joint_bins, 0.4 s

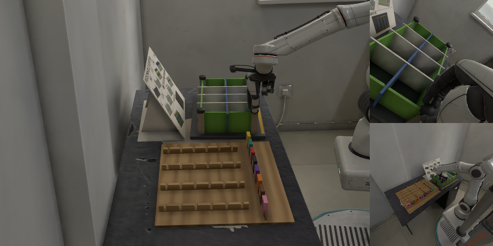R joints -10 -1 117 -65 86 84, 509 -58 129, 0 -1 -100, 11 -99 1, 23, tips 22 43 176, 34 86 178, 9 89 177, -14 61 79, -31 59 72. Torso joints 336. Base. Camera 462 1778 941, 16 -89 -43, -99 -16 -3

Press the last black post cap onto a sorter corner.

128 130 129 128 125 131 13 129 136 125 127 124 126 127 125 127 128 129 128 128 128 128 128 128 128 128
